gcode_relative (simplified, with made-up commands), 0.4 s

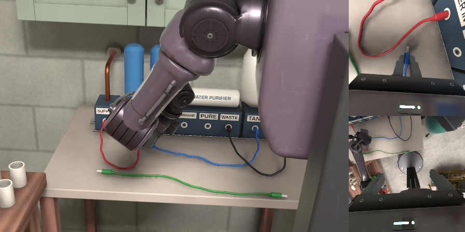R 374 44 588, 0 0 -100, 0 -100 0, 110. L 501 401 32, 11 41 -91, 96 -27 0, 13. Base. Camera -613 203 686, 89 10 -44, 14 -99 4

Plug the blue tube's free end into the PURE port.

T1 G91 G1 X-0.3 Y-0.4 Z0.1
T2 G91 G1 X9.0 Y-41.5 Z36.6 A-0.2 B-0.4 C-13.7 S0.0
